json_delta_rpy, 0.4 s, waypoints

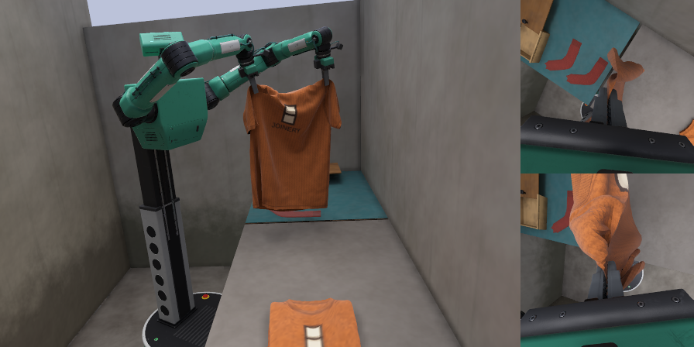R 448 143 729, 2 34 -94, 71 -67 -22, 3. L 680 397 732, -4 27 -96, 72 -66 -22, 3. Base. Camera 1356 -1296 840, -52 81 -28, 85 52 -8

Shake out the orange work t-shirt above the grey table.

{"right": {"position": {"x": -44.1, "y": 80.2, "z": -3.4}, "rotation": {"roll": 4.3, "pitch": 4.2, "yaw": -9.2}, "grip": 0.00}, "left": {"position": {"x": -7.3, "y": 38.3, "z": -4.7}, "rotation": {"roll": 7.2, "pitch": 1.3, "yaw": -10.8}, "grip": 0.00}}
